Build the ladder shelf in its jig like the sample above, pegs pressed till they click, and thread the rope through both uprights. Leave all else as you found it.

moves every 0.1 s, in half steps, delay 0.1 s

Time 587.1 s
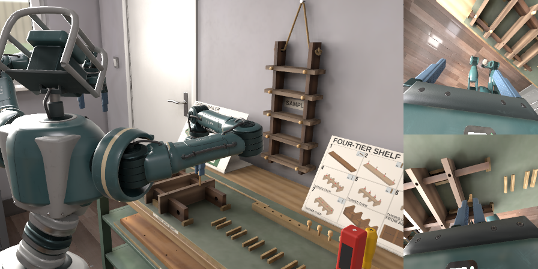C517 R493626550501600500560499420012e527572484 L394577588499600499588500452110e326534561

R405500555e454486582
R404500553e448486581
R404500553e442492579
R403500554e436498576
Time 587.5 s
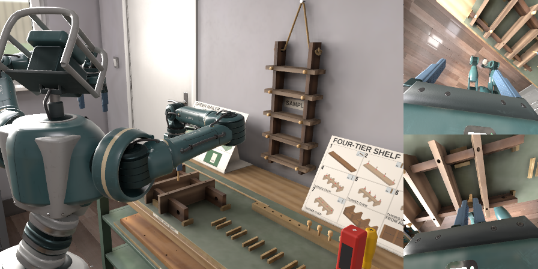C517 R472626561501600500560499420012e516569501 L394577588499600499588500452110e326534561

R405500555e432504572
R405500555e424502569
R406504554
R408506550
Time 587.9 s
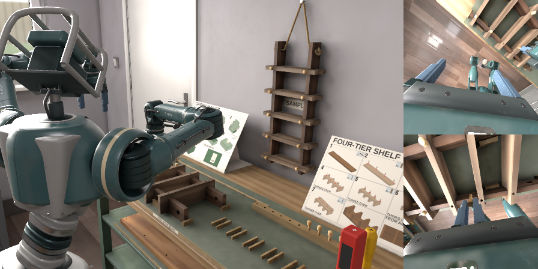C517 R452626573501600500560499420012e500570516 L394577588499600499588500452110e326534561

R425506541
R445506530
R472506516
hold
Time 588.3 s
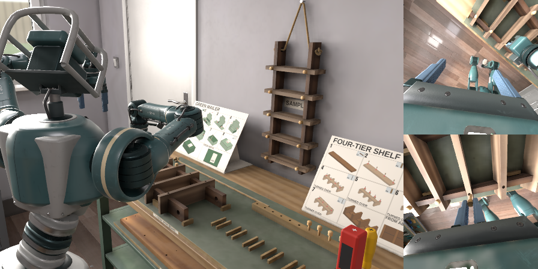C517 R439627579501600500560500420012e488571523 L394577588499600499588500452110e326534561

R502500501
hold
R500500500
R501510498
R504522498
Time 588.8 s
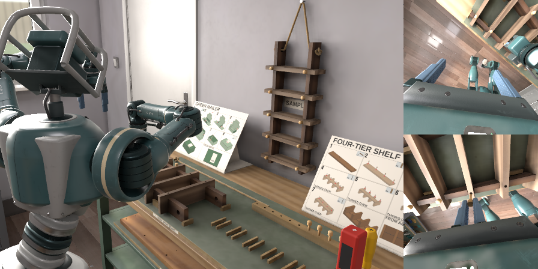C517 R439628579500600500560500420012e488571523 L394577588499600499588500452110e326534561

R503534499
R500540500
R500542500
R500540500
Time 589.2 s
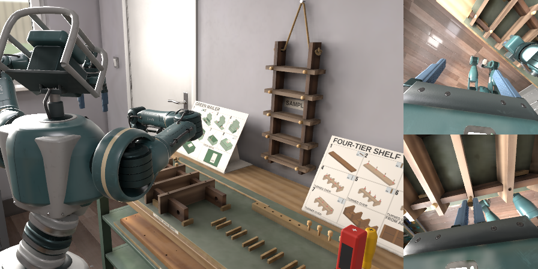C517 R439636579500600500560500420012e489575523 L394577588499600499588500452110e326534561

R501538498
R501538498499500502500
R501528498
hold
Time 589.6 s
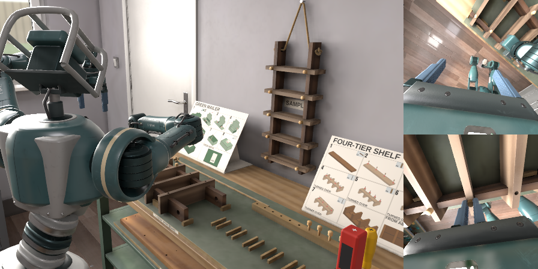C517 R440640579500600501560501420012e489578523 L394577588499600499588500452110e326534561

hold
R500510500500500500516
R500504500
R501502498
R501500498
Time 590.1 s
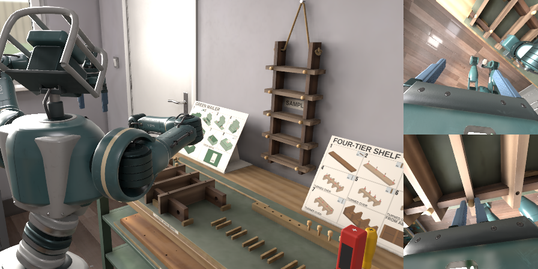C517 R439641579500600500560500420028e489578523 L394577588499600499588500452110e326534561

R500494500
R500488500
R503474499
R508462498
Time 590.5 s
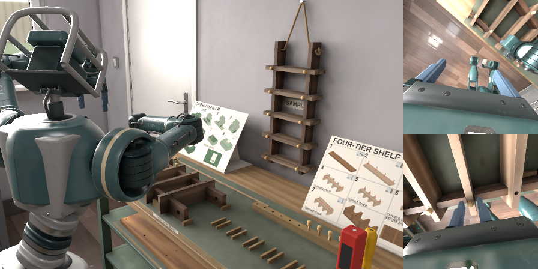C517 R440639579500600500560501420028e489577523 L394577588499600499588500452110e326534561

R523468488
R540482475
R566494462
R584500452
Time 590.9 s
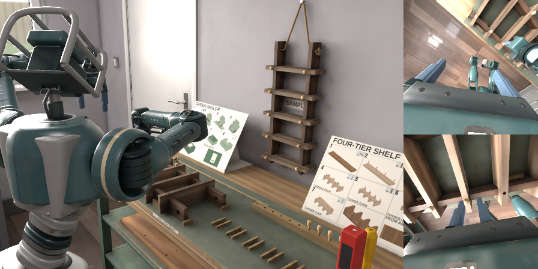C517 R446633576500600501560501420028e498574518 L394577588499600499588500452110e326534561

R593502445
R595502445
R597504446
R598504444
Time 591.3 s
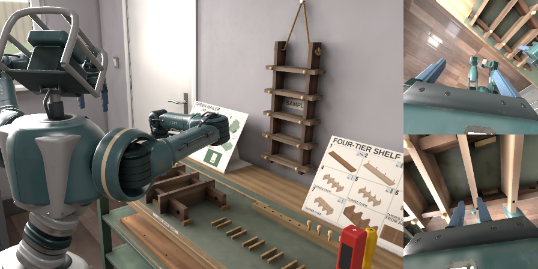C517 R466634564500600501560501420028e515574503 L394577588499600499588500452110e326534561

R596504443
R595502445
R597502446
R597502446
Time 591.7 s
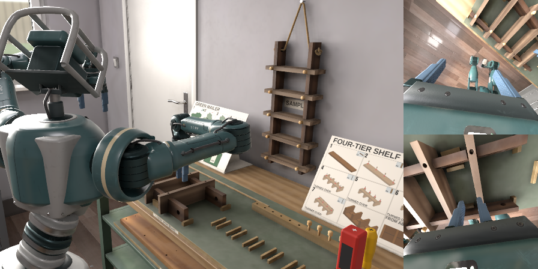C517 R487634553500600501560501420028e527575486 L394577588499600499588500452110e326534561

R597504446
R596504443e525496417
R596502443e520498419
R597502446e515506423
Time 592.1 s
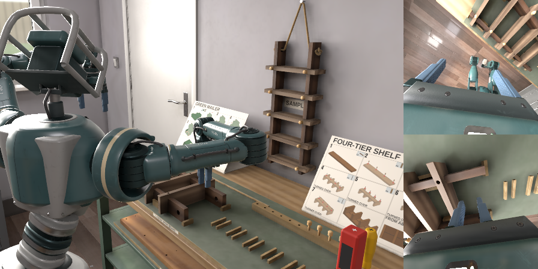C517 R508635541500600501560501420028e533575468 L394577588499600499588500452110e326534561

R597504446e510508427
R597504446
R597502446
R598502444
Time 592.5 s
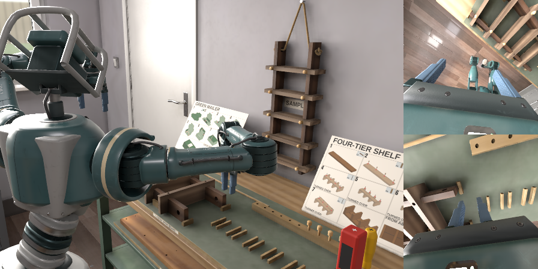C517 R528636529500600501560501420028e535577453 L394577588499600499588500452110e326534561

R598502444
R597502446
R597502446
R597504446
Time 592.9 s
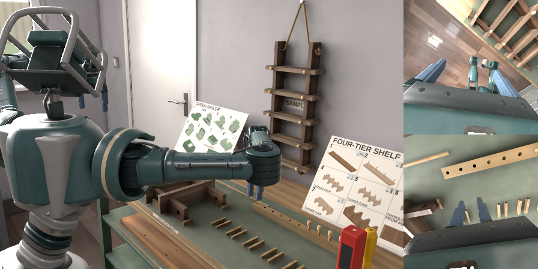C517 R549636518500600501560501420028e534578443 L394577588499600499588500452110e326534561

R597504446
R595504445
R595506442e497496494
R590512442
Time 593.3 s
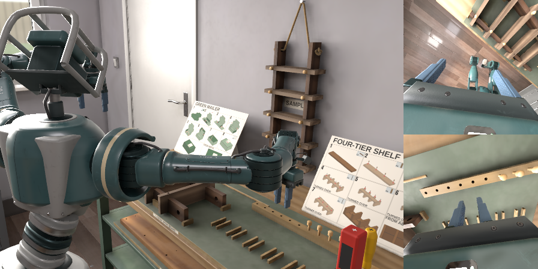C517 R570637506499600501560501420028e534579440 L394577588499600499588500452110e326534561

R572514452
R549514464
R526508480
hold
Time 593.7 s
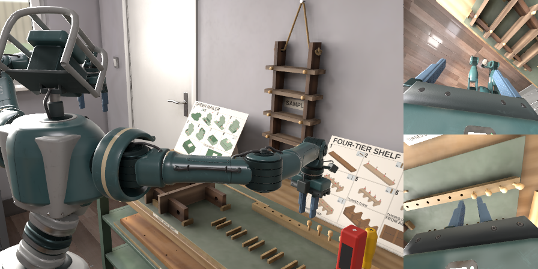C517 R584640496499600501560501420028e534579440 L394577588499600499588500452110e326534561

hold
hold
hold
R499514502498500499494
R497528501
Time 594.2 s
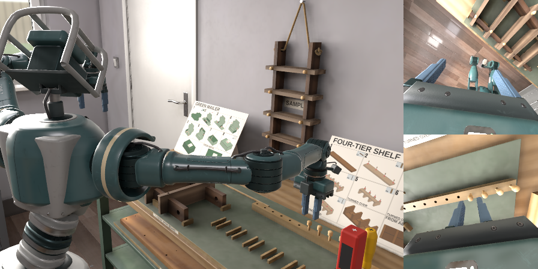C517 R584640496500600501560501420028e534580440 L394577588499600499588500452110e326534561

R497534501
R498530499
R500518500
hold
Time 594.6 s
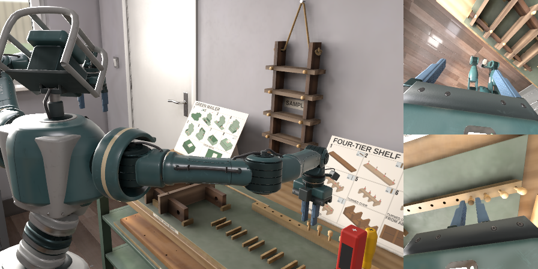C517 R583647496500600500560500420022e534581441 L394577588499600499588500452110e326534561

hold
R500500500500500500478
hold
hold
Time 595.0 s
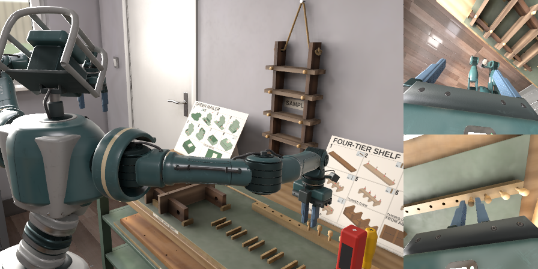C517 R584647496500600500560500420014e534581441 L394577588499600499588500452110e326534561

hold
hold
hold
R500474500
R499448502
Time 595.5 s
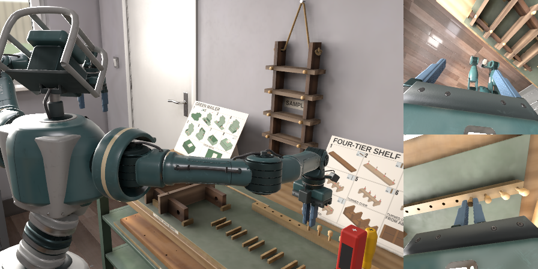C517 R584645496500600500560500420012e534581441 L394577588499600499588500452110e326534561

R489440510
R476450521
R459466538
R441476556
